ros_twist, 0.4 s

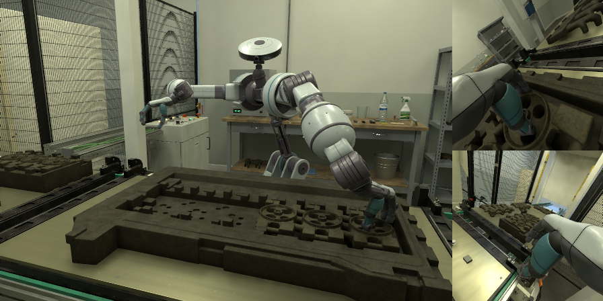R 708 -92 1159, 35 13 -93, 87 -41 27, 65, tips 22 15 153, 29 101 154, 5 101 155. L 264 985 964, -20 -4 -98, 96 17 -20, 84, tips 11 1 152, 30 -100 155, 6 -106 154. Camera 1097 1595 1411, -43 -87 -23, -90 44 0

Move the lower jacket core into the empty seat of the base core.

right_twist: {linear: {x: 0.000, y: 0.000, z: 0.000}, angular: {x: 0.00, y: 0.00, z: 0.00}}
right_gripper: {position: 0.065}
right_thumb: {thumb_x: 0.000, thumb_y: 0.000, thumb_z: 0.000}
right_index: {index_x: 0.000, index_y: 0.000, index_z: 0.000}
right_middle: {middle_x: 0.000, middle_y: 0.000, middle_z: 0.000}
left_twist: {linear: {x: -0.020, y: 0.027, z: -0.007}, angular: {x: 0.00, y: 0.01, z: -0.04}}
left_gripper: {position: 0.068}
left_thumb: {thumb_x: 0.000, thumb_y: 0.000, thumb_z: 0.000}
left_index: {index_x: 0.000, index_y: 0.000, index_z: 0.000}
left_middle: {middle_x: 0.000, middle_y: 0.000, middle_z: 0.000}
